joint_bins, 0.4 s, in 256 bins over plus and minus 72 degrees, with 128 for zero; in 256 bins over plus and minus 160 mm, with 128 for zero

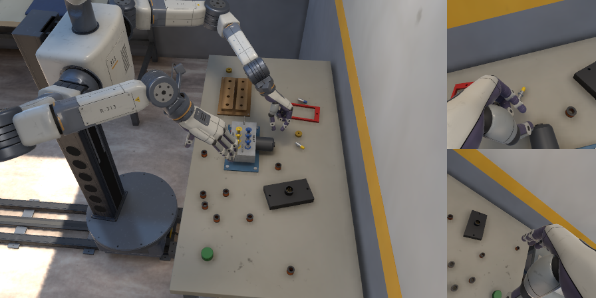R joints -8 122 26 116 102 -60 42, 488 -320 372, 0 0 -100, 100 0 0, 96, tips 15 -12 123, 21 106 124, 4 106 125, -13 107 122, -28 104 102. L joints 80 28 -90 85 56 -56 89, 662 33 99, -3 -43 -90, -97 -22 13, 7, tips 15 -31 125, 15 -62 126, 6 -43 74, -10 -40 66, -21 -39 59. Torso joints 722. Base. Camera 628 -946 1144, -11 63 -77, 99 17 0

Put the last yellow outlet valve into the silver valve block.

128 128 128 128 128 128 128 255 128 128 128 128 128 128 128 128 128 128 128 128 128 128 128 129 113 126 110 119 109 148 18 128 128 128 128 128 128 128 128 128 128 128 128 128 128 128 128 128 128 128
